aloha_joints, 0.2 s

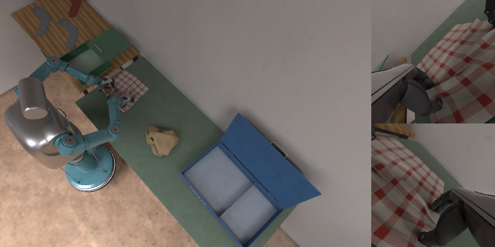R joints 60 11 -79 71 19 -64 70, 572 -29 16, 3 0 -100, 100 1 3, 57, tips 16 13 124, 21 83 126, 4 86 125. L joints 81 35 -113 86 31 -46 88, 565 199 15, 2 0 -100, -100 -1 -2, 19, tips 17 -35 121, 20 -67 124, 4 -71 123. Torso joints 340. Base. Camera 177 -1002 1827, 31 26 -91, 72 -70 4
[1.411, 0.611, -1.979, 1.502, 0.541, -0.801, 1.538, 0.20, 0.017, -0.035, 0.121, 0.020, -0.067, 0.124, 0.004, -0.071, 0.123, 1.043, 0.186, -1.383, 1.234, 0.338, -1.114, 1.217, 0.59, 0.016, 0.013, 0.124, 0.021, 0.083, 0.126, 0.004, 0.086, 0.125, 0.340, 0.000, 0.000, 0.000]

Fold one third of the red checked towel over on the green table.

[1.408, 0.604, -1.978, 1.487, 0.545, -0.795, 1.533, 0.17, 0.016, -0.031, 0.122, 0.020, -0.064, 0.123, 0.004, -0.064, 0.124, 1.043, 0.179, -1.383, 1.213, 0.339, -1.102, 1.212, 0.33, 0.016, 0.029, 0.122, 0.021, 0.069, 0.124, 0.004, 0.082, 0.124, 0.340, 0.000, 0.000, 0.000]
